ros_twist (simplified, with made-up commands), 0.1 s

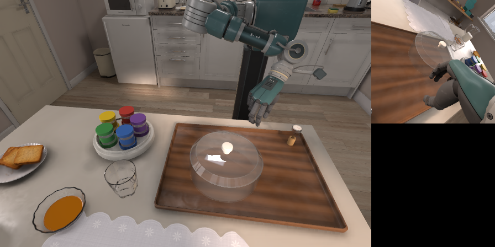R 532 -65 120, 0 -2 -100, 74 -67 2, 43, tips 15 18 125, 24 76 125, 6 76 125, -10 41 66, -21 39 60. Base. Camera 1086 -240 529, -76 -12 -63, -14 99 -2

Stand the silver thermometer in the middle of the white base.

twist: {linear: {x: -0.011, y: 0.237, z: -0.009}, angular: {x: -0.07, y: 0.01, z: 0.21}}
gripper: {position: 0.043}
thumb: {thumb_x: 0.000, thumb_y: 0.000, thumb_z: 0.000}
index: {index_x: 0.000, index_y: 0.000, index_z: 0.000}
middle: {middle_x: 0.000, middle_y: 0.000, middle_z: 0.000}
ring: {ring_x: 0.000, ring_y: 0.000, ring_z: 0.000}
little: {little_x: 0.000, little_y: 0.000, little_z: 0.000}
cmd_vel: {linear: {x: 0.000, y: 0.000}, angular: {z: 0.00}}
